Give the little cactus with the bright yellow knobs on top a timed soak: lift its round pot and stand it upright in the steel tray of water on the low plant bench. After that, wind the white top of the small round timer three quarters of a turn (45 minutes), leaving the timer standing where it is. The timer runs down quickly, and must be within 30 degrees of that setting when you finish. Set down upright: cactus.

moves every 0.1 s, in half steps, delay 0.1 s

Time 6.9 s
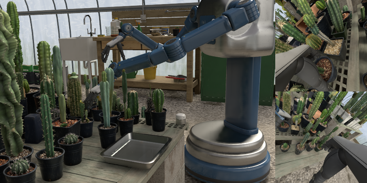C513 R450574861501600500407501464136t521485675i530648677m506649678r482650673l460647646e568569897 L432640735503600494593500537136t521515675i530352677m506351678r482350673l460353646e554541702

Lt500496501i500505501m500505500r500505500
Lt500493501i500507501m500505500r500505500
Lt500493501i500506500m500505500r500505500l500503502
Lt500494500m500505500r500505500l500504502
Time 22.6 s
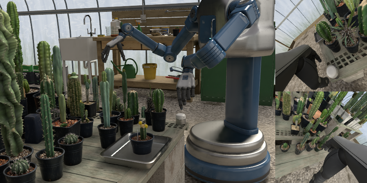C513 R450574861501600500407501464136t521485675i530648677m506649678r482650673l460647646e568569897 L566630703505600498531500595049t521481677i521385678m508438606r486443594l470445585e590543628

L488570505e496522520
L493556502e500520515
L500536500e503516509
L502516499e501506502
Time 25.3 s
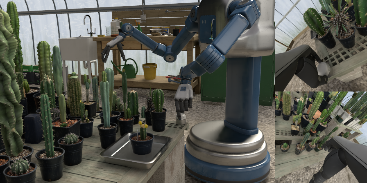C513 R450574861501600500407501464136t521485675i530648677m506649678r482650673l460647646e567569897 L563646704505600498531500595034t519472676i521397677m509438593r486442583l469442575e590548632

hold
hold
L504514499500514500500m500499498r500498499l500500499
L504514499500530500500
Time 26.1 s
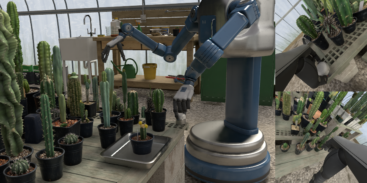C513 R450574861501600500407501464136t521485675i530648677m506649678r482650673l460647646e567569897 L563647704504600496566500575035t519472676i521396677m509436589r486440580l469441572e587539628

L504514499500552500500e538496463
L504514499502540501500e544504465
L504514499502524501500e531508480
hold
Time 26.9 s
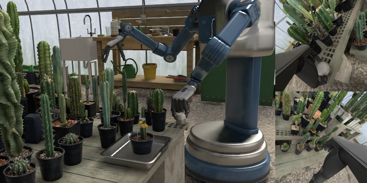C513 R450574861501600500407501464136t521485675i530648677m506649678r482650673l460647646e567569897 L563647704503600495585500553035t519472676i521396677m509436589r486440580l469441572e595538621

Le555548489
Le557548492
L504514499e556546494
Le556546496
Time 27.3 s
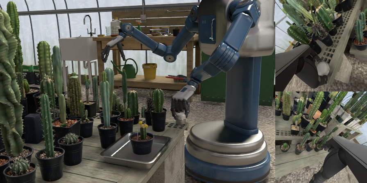C513 R450574861501600500407501464136t521485675i530648677m506649678r482650673l460647646e567569897 L563647704503600495585500552035t519472676i521396677m509436589r486440580l469441572e606546618

Le557546498
Le554544501
Le553542503
Le553542505
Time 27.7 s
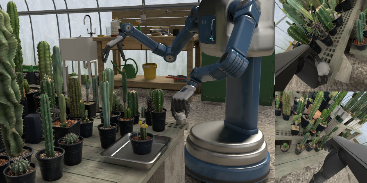C513 R450574861501600500407501464136t521485675i530648677m506649678r482650673l460647646e567569897 L563647704503600495585500552035t519472676i521396677m509436589r486440580l469441572e616554618

Le554542508
Le553542510
Le553540512
Le552538514
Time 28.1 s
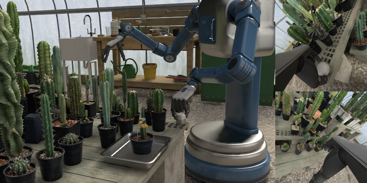C513 R450574861501600500407501464136t521485675i530648677m506649678r482650673l460647646e567569897 L563647704503600495585500552035t520472676i521396677m509436589r486440580l469441572e627562619

L504512499500498500500e552538515
Le551538517
Le551536517
L504514499e551536517
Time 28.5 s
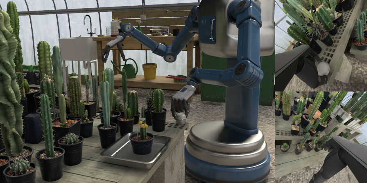C513 R450574861501600500407501464136t521485675i530648677m506649678r482650673l460647646e567569897 L563647704503600495585500553035t519472676i521396677m509436589r486440580l469441572e636568622

Le551534519
Le552534522
Le551534524
L505512497e556538529
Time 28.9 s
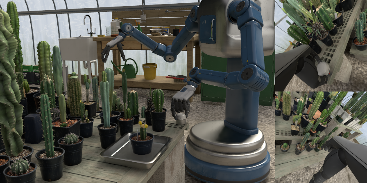C513 R450574861501600500407501464136t521485675i530648677m506649678r482650673l460647646e567569897 L563647704503600495585500553035t519472676i521396677m509436589r486440580l469441572e645574626

Le553536531
Le550532529
Le548530533
Le548530535
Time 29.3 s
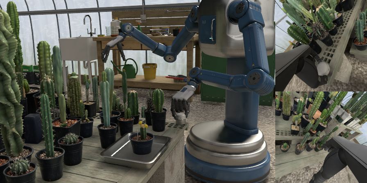C513 R450574861501600500407501464136t521485675i530648677m506649678r482650673l460647646e567569897 L563647704503600496585500552035t520472676i522396677m509436589r486440580l469441572e655581632

L505514497e547530537
Le547530539
Le548530542
Le547528545
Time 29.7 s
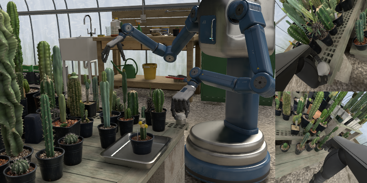C513 R450574861501600500407501464136t521485675i530648677m506649678r482650673l460647646e567569897 L563647704502600496585500552035t520472676i522397677m509436589r486440580l469441572e664586639

Le546526547
Le546526549
Le545526551
L505514497e544524555
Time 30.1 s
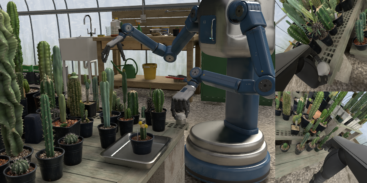C513 R450574861501600500407501464136t521485675i530648677m506649678r482650673l460647646e567569897 L563647704502600496585500552035t520472676i522397677m509436589r486440580l469441572e673591648

Le544524557
Le542522561
Le542522563
L506514495e539518564
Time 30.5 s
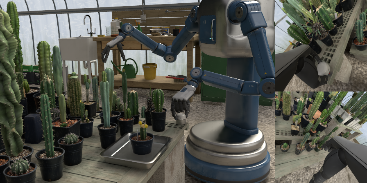C513 R450574861501600500407501464136t521485675i530648677m506649678r482650673l460647646e567569897 L563647704502600496585500552035t520472676i522397677m509436589r486440580l469441572e681596660

Le539518566
Le535514563
L507514496498510499500e526502525
L507514496498524499500
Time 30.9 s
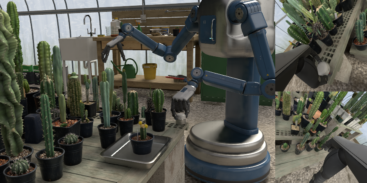C513 R450574861501600500407501464136t521485675i530648677m506649678r482650673l460647646e567569897 L563646704502600495587501550035t522472676i522397677m509436589r486440580l469441572e687598670

L505514497499542498500
L505514497501554498500
L505514497500560500500
L507516498502562501500
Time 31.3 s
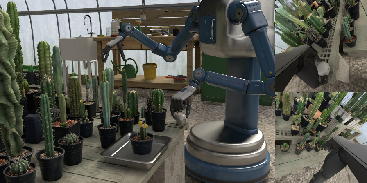C513 R450574860501600500407501464136t521485675i530648677m506649678r482650673l460647646e567569897 L563646704501600494598501518035t522472676i521396677m509436589r486440580l469441572e687591653

L507516498502562499500
L507516498502562499500e468434392
L507516498502562499500
L507516498502562499500
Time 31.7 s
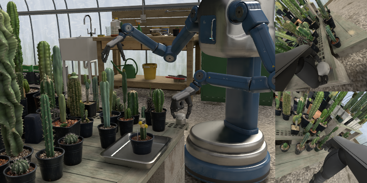C513 R450574861501600500407501464136t521485675i530648677m506649678r482650673l460647646e567569897 L563646704498600494597501475035t521472676i521396677m509436589r486440580l469441572e681579632

L507516498503562497500
L509516498503562497500
L509516498503562497500
L509516498501562496500
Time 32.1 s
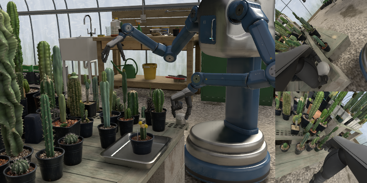C513 R450574861501600500407501464136t521485675i530648677m506649678r482650673l460647646e567569897 L563646704495600495577500436035t520472676i521396677m509436589r486440580l469441572e669566617

L509516497501562496500
L509516497501562496500
L509516497502562494500
L509516497502560494500
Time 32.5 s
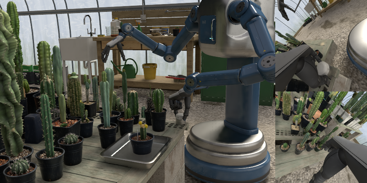C513 R450574861501600500407501464136t521485675i530648677m506649678r482650673l460647646e567569897 L563646704493600497543500410035t520472676i521396677m509436589r486440580l469441572e656556609

L509514498501552496500
L509514498501540496500
L509514498501524496500
hold
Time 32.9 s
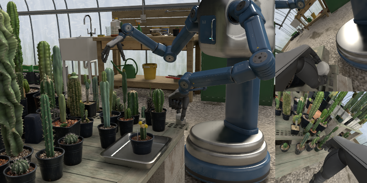C513 R450574861501600500407501464136t521485675i530648677m506649678r482650673l460647646e567569897 L563646704493600499516501401035t520472676i521396677m509436589r486440580l469441572e647553608

hold
L504502499t503479496i503521496r500499499
L502492501t501492499i501508499
L500490500t499500500i499500500r500501500
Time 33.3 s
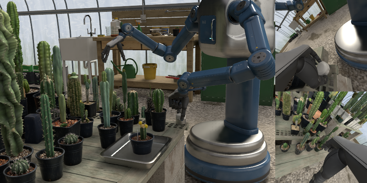C513 R450574861501600500407501464136t521485675i530648677m506649678r482650673l460647646e567569897 L563646704494600499515500401035t520472676i521396678m509436589r486439579l469441572e647553608

L500488500t499501500i499500500r500501500
L500492500i500499500
Lt500500499
Lt500502500i500498500
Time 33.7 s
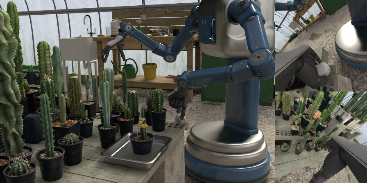C513 R450574861501600500407501464136t521485675i530648677m506649678r482650673l460647646e567569897 L563645704494600499515500401038t519475676i521394678m509436589r486440580l469441572e646553608

L502498499500496500500t501506500i501494500m500501504r500501502l500501502
L502498501500480500500t501507501i500493500m500502509r500501505l502504504
L500500500500460500500t502505500i501495500m500503511r500501505l501502507
L500500500500444500500t501501500m500501510r500502509l501501505
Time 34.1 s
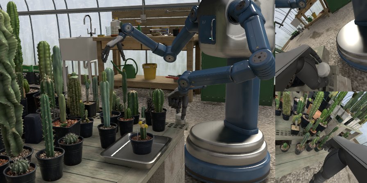C513 R450574861501600500407501464136t521485675i530648677m506649678r482650673l460647646e567569897 L562645704495600498529500404047t521481676i521387678m509439597r486442584l469444576e650553608

L501500498499436502500m499500508r500501507l500500503
L502498501499432504500r500501506l501500502
L502498501499430504500l501500502
L500498500501428504500r500500503l500500502
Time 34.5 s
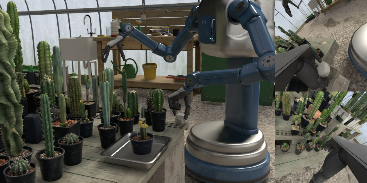C513 R450574861501600500407501464136t521485675i530648677m506649678r482650673l460647646e567569897 L563645704497600497569499427047t521481676i522387678m508439605r486443592l470444580e662560612

L501500498499426504500l500500502
L501500498499422504500l500500503
L501498498497418503500
L501498498497414503500m500499501
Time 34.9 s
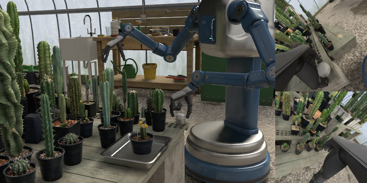C513 R450574861501600500407501464136t521485675i530648677m506649678r482650673l460647646e567569897 L562645704499600497596500474047t521480676i522387678m508439605r486443594l469444583e677575626

L500498500496408501500l501501501
L502500501496404501500e524598657
L502500499496404501500e500586652
L502500499496406501500
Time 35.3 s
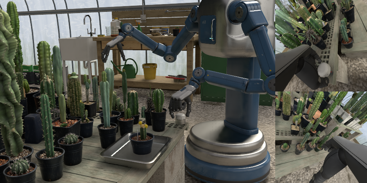C513 R450574861501600500407501464136t521485675i530648677m506649678r482650673l460647646e567569897 L562645704502600497592499538047t521480676i522387678m508438606r486443594l470445584e683593655

L502498501496406499500e469568658
L503498503497412497500
L502498501497426497500
L502500501495448496500
